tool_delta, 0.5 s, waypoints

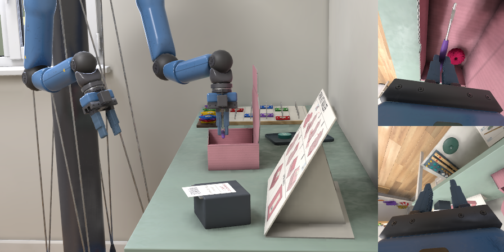R -248 376 1793, 34 88 -33, 70 0 72, 40. L 93 418 1936, -1 98 -20, 100 0 -3, 11. Base. Camera 517, -1 20 98, 100 4 0

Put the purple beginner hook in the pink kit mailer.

R500500500500500500500 L506499574500499500496 B500500500
